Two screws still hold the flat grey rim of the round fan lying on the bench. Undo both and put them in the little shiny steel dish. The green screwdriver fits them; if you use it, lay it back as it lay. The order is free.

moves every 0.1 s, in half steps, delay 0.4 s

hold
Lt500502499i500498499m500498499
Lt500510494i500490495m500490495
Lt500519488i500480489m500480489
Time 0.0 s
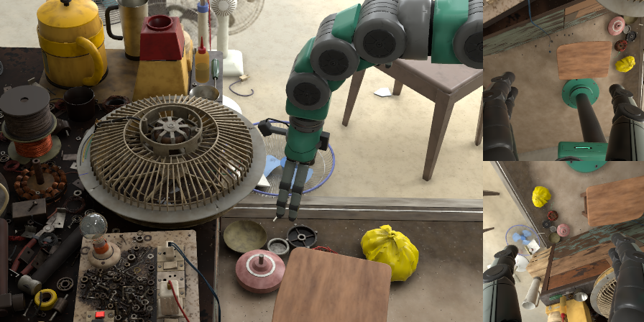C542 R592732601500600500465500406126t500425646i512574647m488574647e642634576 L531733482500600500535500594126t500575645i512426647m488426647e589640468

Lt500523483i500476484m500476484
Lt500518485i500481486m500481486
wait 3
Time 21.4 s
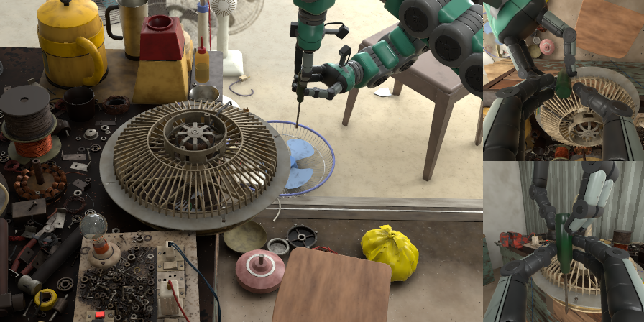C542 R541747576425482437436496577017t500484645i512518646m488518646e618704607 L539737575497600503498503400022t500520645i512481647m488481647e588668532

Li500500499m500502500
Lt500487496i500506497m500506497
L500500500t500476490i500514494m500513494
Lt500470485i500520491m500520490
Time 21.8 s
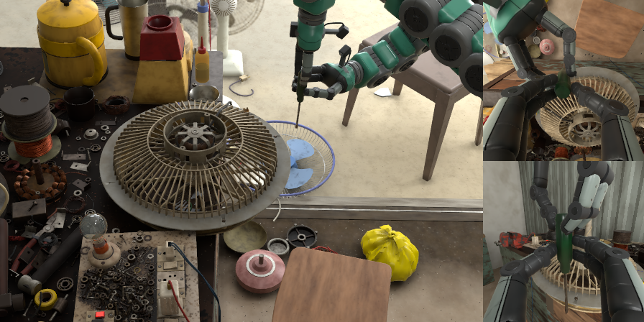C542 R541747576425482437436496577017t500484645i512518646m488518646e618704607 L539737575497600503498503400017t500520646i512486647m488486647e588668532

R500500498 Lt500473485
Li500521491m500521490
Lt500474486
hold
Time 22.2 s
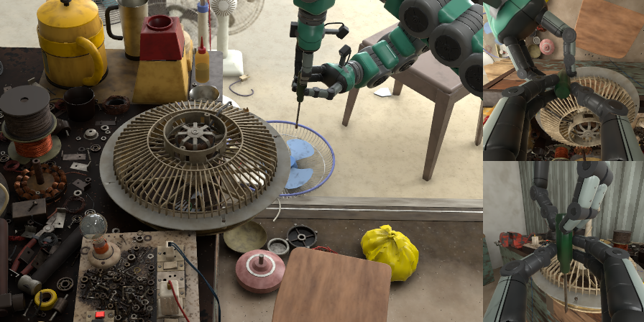C542 R541747576425482437436496577017t500484645i512518646m488518646e618704607 L539737575497600503498503400012t500516645i512487646m488487646e588668532

Rt500513495i500490497m500489496
Rt500504498i500497499m500496499
Rt500499500i500501500m500501500
Rt500499500i500501500m500501500
Rt500498500i500501500m500502500
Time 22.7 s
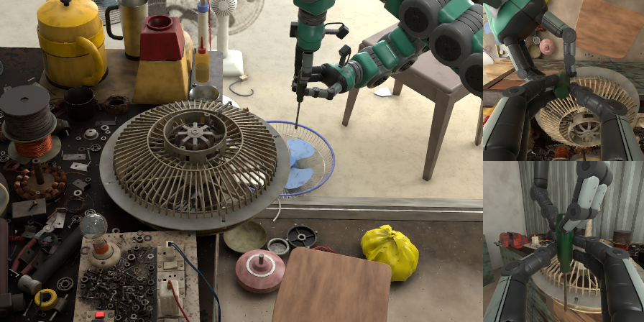C542 R541747576425482437436496577017t500484645i512519647m488518646e618704607 L539737575497600503498503400011t500515645i512487646m488487646e588668531

Rt500498500i500502500m500502500
Rt500493500i500505500m500505500
Rt500493500i500505500
Ri500503500m500502500
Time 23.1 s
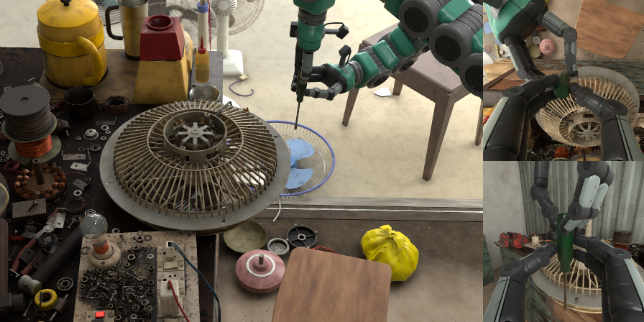C542 R541747576425482437436496577021t500483646i512521647m488520647e618704607 L539737575497600503498503400011t500515645i512487646m488487646e588668532

Ri500499500
hold
R500506502504500497500
R498514502507500493500
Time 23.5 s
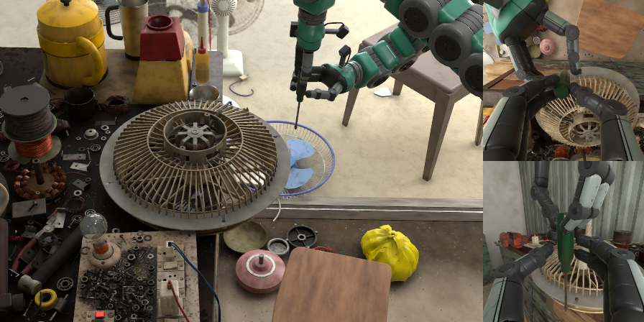C542 R541747576425482437436496577033t500475646i512526647m488524647e618704607 L539737575497600503498503400011t500515645i512487646m488487646e588668532

R498526502510500488500
R498534502513500483500
R498532502513502483500
R498522500510502488500
hold
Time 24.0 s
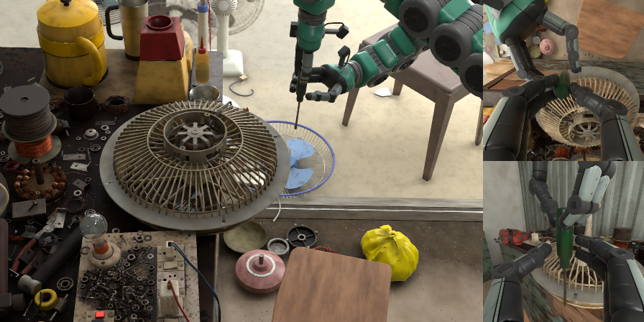C542 R540750576424488436436496577032t500475646i512524647m488524647e618703606 L539737575497600503498503400011t500515645i512487646m488487646e588668532

R500504500
Rt500503500i500497500m500496500
Rt500505500i500494500m500494500
Rt500505500
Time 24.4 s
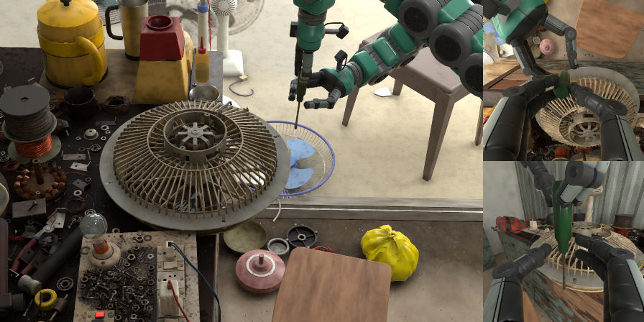C542 R540755577423498436436496577032t500475646i512524647m488524647e618701605 L539737575497600503498503400011t500515645i512487646m488487646e588668532

Rt500505500i500494500m500494500
Rt500505500i500494500m500494500
Rt500505500i500494500m500494500
Rt500505500i500500499m500494500
Rt500500499i500500499m500494500
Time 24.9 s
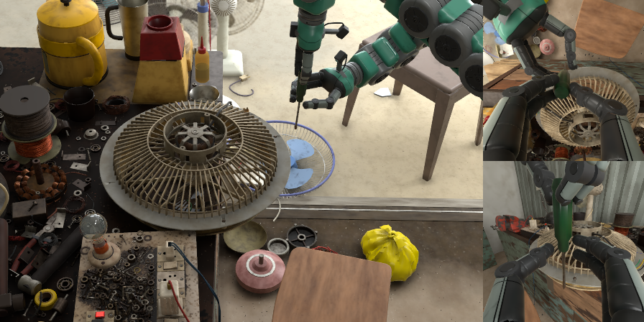C542 R540755577423499436436496577022t500480646i512519647m488519647e618701605 L539737575497600503498503400011t500515645i512487646m488487646e588668532

Rm500494500
Rt500499500m500494500
Rt500501500m500499499
Rt500507498i500494498m500496497
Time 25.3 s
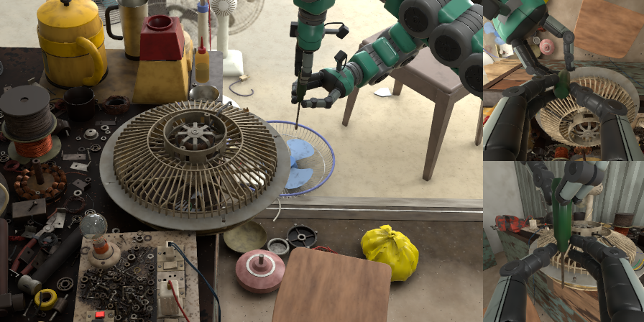C542 R540755577423499436436496577014t500484646i512518647m488512647e618701605 L539737575497600503498503400011t500515645i512487646m488487646e588668532

Rt500511496i500491497m500493496
Rt500511496i500490497m500492497
Rm500492497
Rt500511496i500490497m500491497
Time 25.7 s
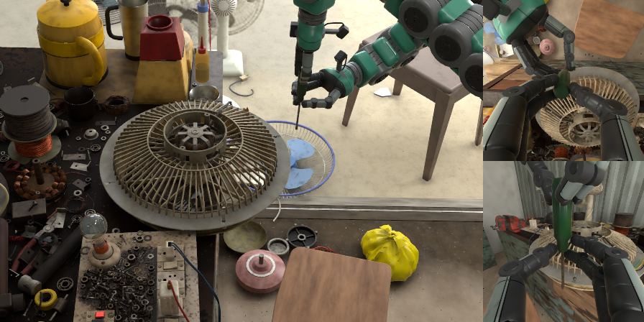C542 R540755577423499436436496577012t500483645i512518647m488508647e618701605 L539737575497600503498503400011t500515645i512487646m488487646e588668532

Rm500491496
Rt500511495
Ri500490496
Rt500512495i500489496 Lt500481491i500517493m500517493
Lt500493498i500506498m500506498
Rt500513494m500490495 Lt500501500i500499500m500499500
Rt500514494i500487495m500489495 Lt500501500m500499500
Lt500501499i500498500m500498500
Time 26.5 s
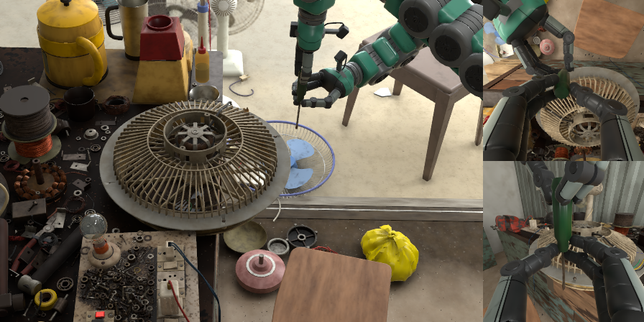C542 R540755577423499436436496577009t500485645i512516646m488507646e618701605 L539737575497600503498503400011t500515645i512487646m488487646e588668532

Lt500501500i500498500m500498500
Lt500505500i500493500m500493500
Lt500508500i500490500m500491500
Lt500508500i500492500m500493500
Lt500503500i500496500
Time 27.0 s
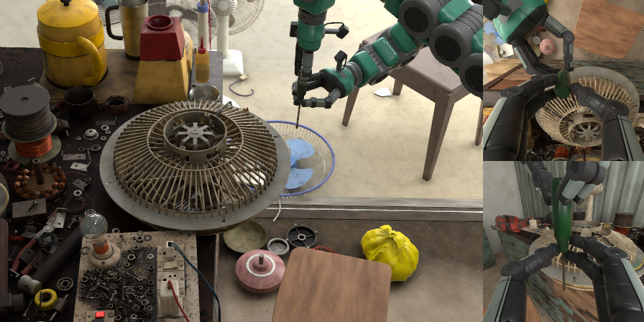C542 R540755577423499436436496577009t500486645i512516646m488507646e618701605 L539737575497600503498503400017t500519645i512484646m488484647e588668532

L500502500
Ri500490496 L500508500i500501500
L500516500
L498530500
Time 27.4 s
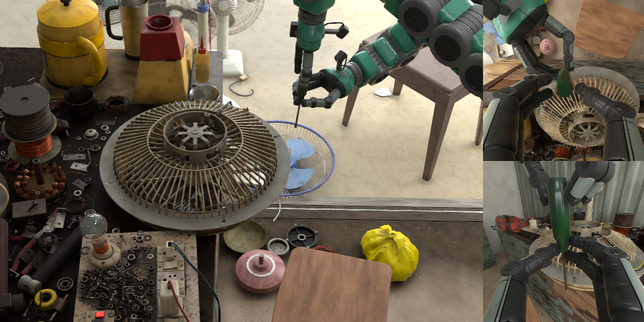C542 R540755577423499436436496577008t500486645i512515646m488507646e618701605 L539737575497600503498503400033t500526645i512475647m488477647e588668532

L498538500
L500532498
L500522498
L500512500500500500500
